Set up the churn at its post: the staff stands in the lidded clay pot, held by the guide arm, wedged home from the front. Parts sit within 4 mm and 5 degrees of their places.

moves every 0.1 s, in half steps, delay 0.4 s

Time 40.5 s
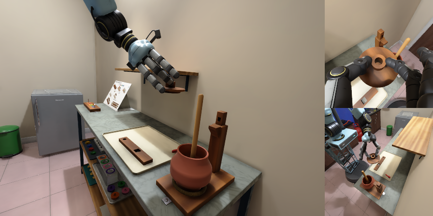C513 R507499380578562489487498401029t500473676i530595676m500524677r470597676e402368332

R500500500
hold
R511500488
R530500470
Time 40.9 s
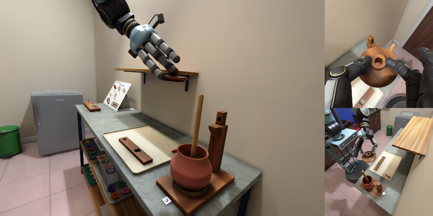C513 R508490374576563481478497402029t500473676i530595676m500524677r470597676e398367327

R550500452
R560500440
R563502439
R564502437499500497500
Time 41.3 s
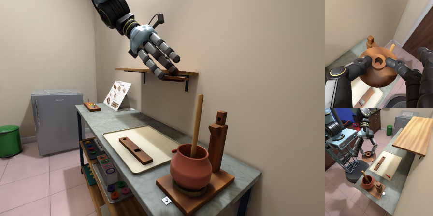C513 R509490373576563481478497402029t500473676i530595676m500524677r470597676e398367327

R556508446
R539516461
R522524479
R508528491500500500500
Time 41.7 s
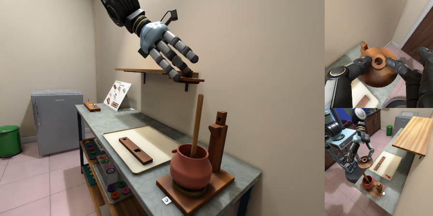C513 R520491362576563481478497402029t500473676i530595676m500524677r470597676e401367325

R502530497
R500530500
R498536499
R500544500
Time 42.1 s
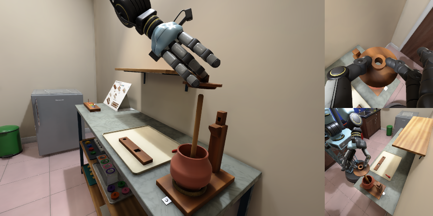C513 R529495354576562481478497402029t500473676i530595676m500524677r470597676e407369327

R498558499
R498578499
R498592499
R500600500t500514495m500483495r500499500
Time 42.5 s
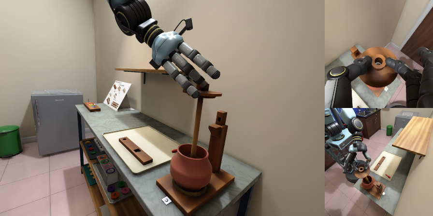C513 R529500354576562481478497403029t500473676i530595676m500524677r470597676e410370329

R498600499
R498600499
R498592499m500482494r500499500
R498576499
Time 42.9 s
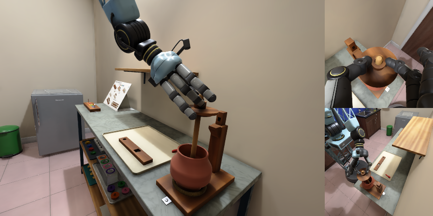C513 R529518353576562481478497403029t500473676i530595676m500524677r470597676e424377339

R498550499
R498524499
hold
hold
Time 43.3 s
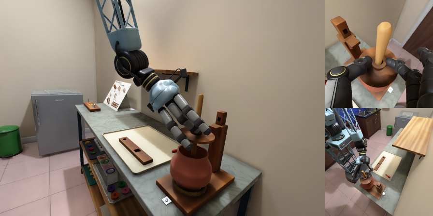C513 R529537353576562481478497403029t500473675i530595676m500525677r470595676e439388347

hold
R497506501499500502500
R496514502t500510497m500486496
R496520502499500502500t500503499m500495499
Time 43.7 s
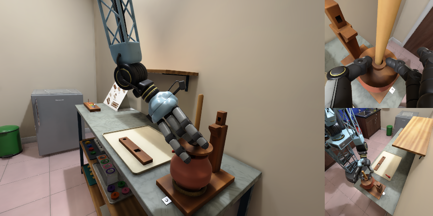C513 R528542353576562481478497403029t500473675i530595676m500525677r470595676e441390348

R500520500t500499500m500501500
R500514500498500499500
R500506500498500496500t500499500
Rt500499500m500501500
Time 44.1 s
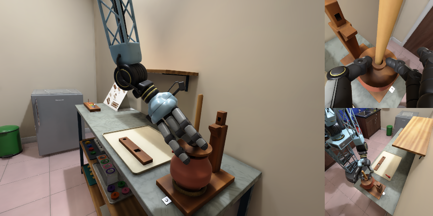C513 R528543353576562481478496403029t500473675i530595676m500525677r470595676e442391349

Rt500497500m500502500
Rt500493500i500510495m500507500r500510495
Rt500490500i500519489m500510500r500519489
Ri500520488m500508500r500520488
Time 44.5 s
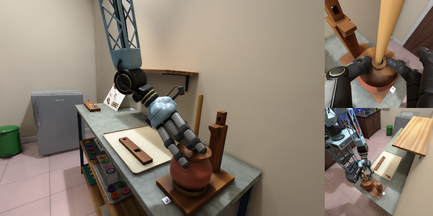C513 R528546353576562480478495403032t500472675i530595676m500527678r470595676e444393351

Ri500519487r500519487
Ri500513491r500513491
R487490501i500508493r500508494
R467474506i500504497r500504497
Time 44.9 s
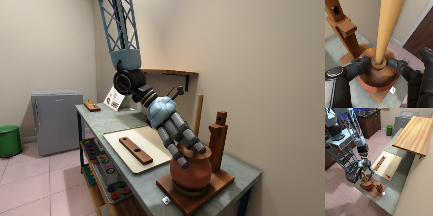C513 R528546353576561480478495403047t500464676i530607670m500535678r470607670e444393351

R443462519501504503500t500497500i500502498m500502500
R428466535503510509500r500501499
R425482550504518515500
R426500559505522521500i500503497e466484508
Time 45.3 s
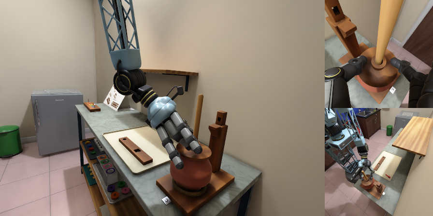C513 R527546353576561480478495403053t500461676i530622659m500537678r470623659e443393351

R430516564508526524500i500503497e493496500
R435526567509528526500r500502498e509506504
R437536571512528525500e517516514
R439544575512528525500i500503497
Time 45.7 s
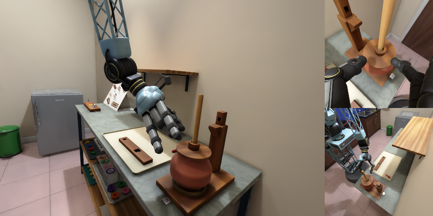C513 R514540359572565477472496404057t500459676i530621660m500539678r470624658e432386351

R442552574514528526500
R447560571515528525500i500503497
R450566570518528524500i500503497
R451570568518528524500i500503497
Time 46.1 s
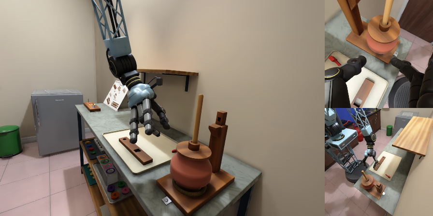C513 R501544372556577469456497410057t500458676i530620661m500539678r470623659e432387353

R451572566519528522500i500503497
R451576561520528521500i500503497
R454574553519526518500
R464562543518522517500i500505496
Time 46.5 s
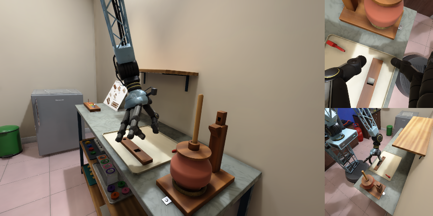C513 R490555387537587469440497420057t500458676i530618662m500539678r470623659e439394358

R474546528514516512500
R487524515
Ri500505496
R499500502502500501500i500504496
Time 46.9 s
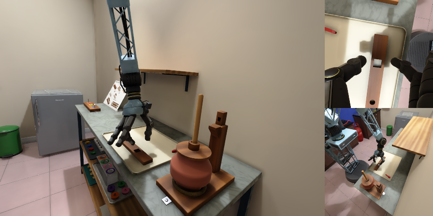C513 R480570399519595474426497433057t500458676i530616665m500539678r470623659e448404363

hold
Ri500504496
R499512497
R502528494500502500500
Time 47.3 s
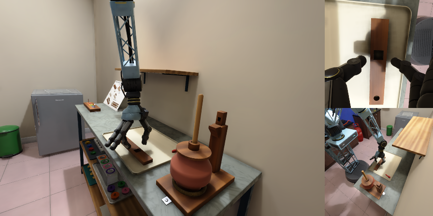C513 R476576403513597479421497438057t500458676i530621660m500539678r470623659e452408364

R502534494
R501530498t500501500i500503497m500499500r500502498
R500518500t500504500m500496500
R500512500m500495500
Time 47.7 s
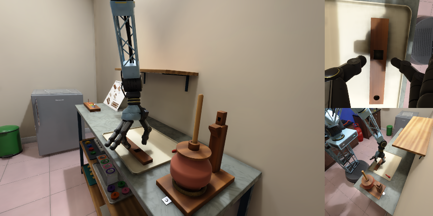C513 R476577403513597479421497438057t500458676i530621660m500539678r470623659e453408364

R501506498t500505500i500504496m500495500
Rt500504500m500495500
Rt500504500m500495500
Rt500504500m500495500
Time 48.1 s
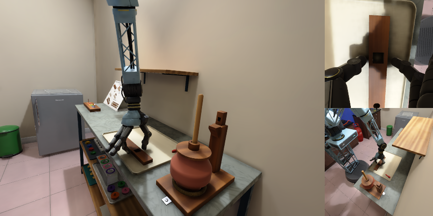C513 R476583402512597479421497439054t500460676i530620661m500537678r470622659e454412367

Rt500504500m500495500
Rt500501500m500497499
Rt500509498i500502498m500485496r500500499
Rt500517495i500499501m500474490r500497503
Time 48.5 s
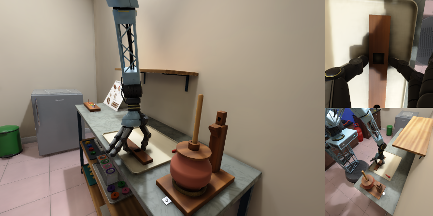C513 R476583402513597479421497439046t500463676i530620661m500532678r470622660e454412367

Rt500522494i500495504m500469488r500493505
Ri500493505r500493505
Rt500522494i500493505m500470489r500492506
Ri500493505r500492505
Ri500492505r500492505
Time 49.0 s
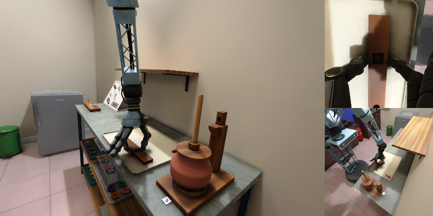C513 R476583402513597479421497439041t500465675i530618663m500528678r470619662e454412367

R500498500
R500488500m500469488r500493504
R500474500i500496502
R500464500
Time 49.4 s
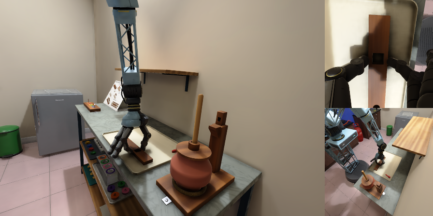C513 R476583402513597479421497439040t500466675i530610669m500528677r470608670e454412367

R500464500i500496502r500496502
R499478502i500496502
hold
R500500500i500497501r500498501
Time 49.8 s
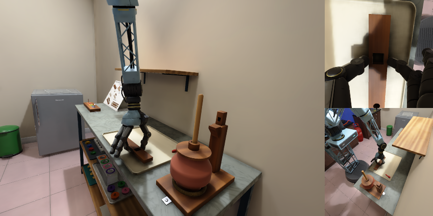C513 R476580402512597479421497439040t500466675i530603673m500529678r470601674e453410365

hold
R503498499i500497501
R516482498500490500500
R534460496502480501500
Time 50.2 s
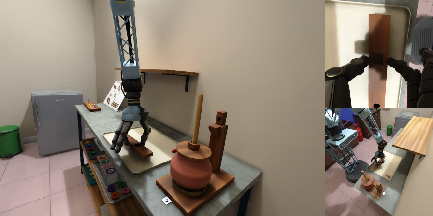C513 R476576402512597479421497439040t500466675i530599675m500529678r470598675e453408364

R551438493502470501500
R561430493502464501500
R566428492502462501500
R566428492502460501500
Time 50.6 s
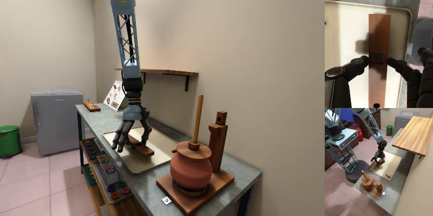C513 R479573402514597480425497434040t500466675i530596676m500529678r470597676e453406360

R566428489502460501500
R563430489502460501500
R563430489502462501500
R562432487500462500500
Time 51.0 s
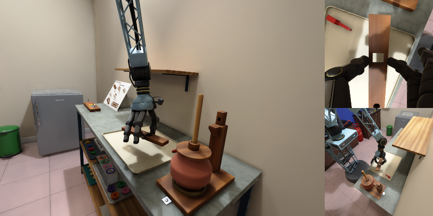C513 R490561401517597484441497419040t500466675i530596676m500529678r470597676e454401350

R562432487500462500500
R561434486502460501500
R559436484502460501500e499488441
R562434484502460501500e501490442
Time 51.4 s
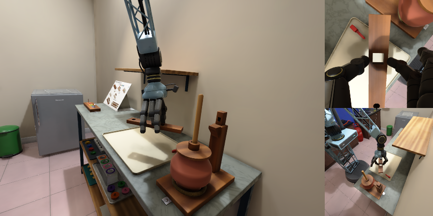C513 R505545398520597490469497405040t500466675i530596676m500529678r470597676e454394333

R560434483502462501500
R561434481502462501500
R561436478499460502500
R561434481500460500500
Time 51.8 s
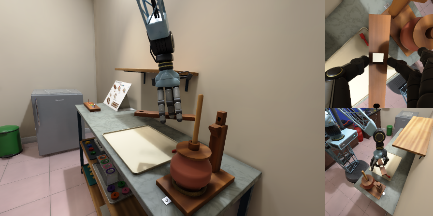C513 R517531395522598496497497400040t500466675i530596676m500529678r470597676e454392321

R561432481502460501500
R562430477502460501500
R563430475499460502500
R562432477499462502500
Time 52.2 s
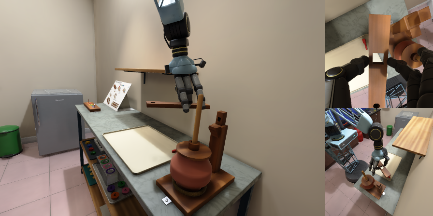C513 R528520392521598501521497402040t500466675i530596676m500529678r470597676e456391312

R552440480500466500500
R541452482502474501500
R524472490502484501500
R511488498
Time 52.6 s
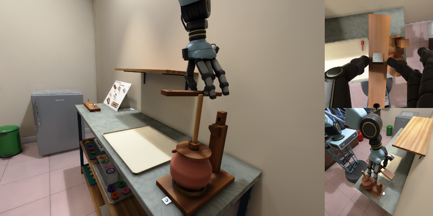C513 R540506387519598507547497412040t500466675i530596676m500529678r470597676e459394301

hold
hold
hold
R513498480498500499500
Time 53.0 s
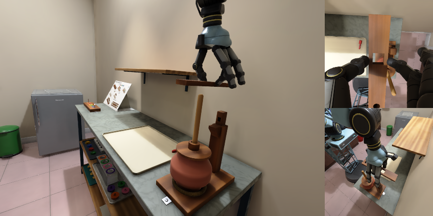C513 R547498384517598510560498420040t500466675i530596676m500529678r470597676e462397294

R528498463
R539498449498502499500e502504482
R540502452e503506485
R529508464e505506489
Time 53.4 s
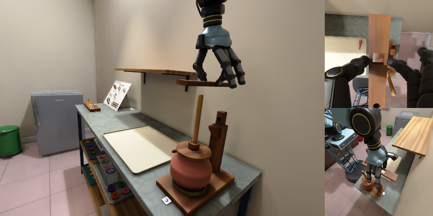C513 R547498384517598510560498420040t500466675i530596676m500529678r470597676e462397294

R520518475498500499500e508510488
R510526485
R503530495
R500530500
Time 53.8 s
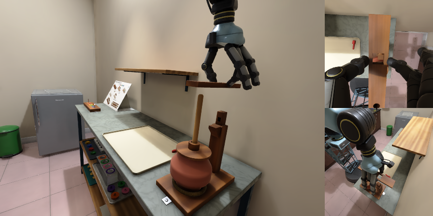C513 R555498375518598509560497420040t500466675i530596676m500529678r470597676e463398291

R500530500
R498540499
R497552501
R497556501
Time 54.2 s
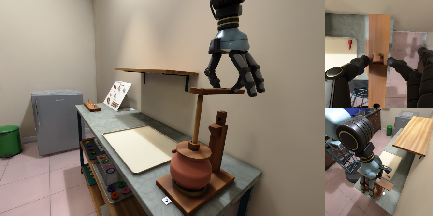C513 R557503372518598509560496420040t500466675i530596676m500529678r470597676e465400290

R500550500
R500530500
hold
hold
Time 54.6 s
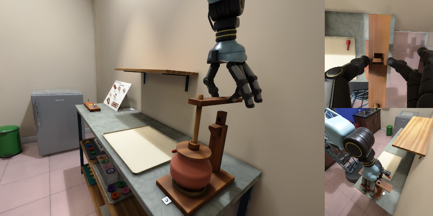C513 R556512372518598509560496420040t500466675i530596676m500529678r470597676e467403290

hold
R500506500500502500500
R500514500
R500520500
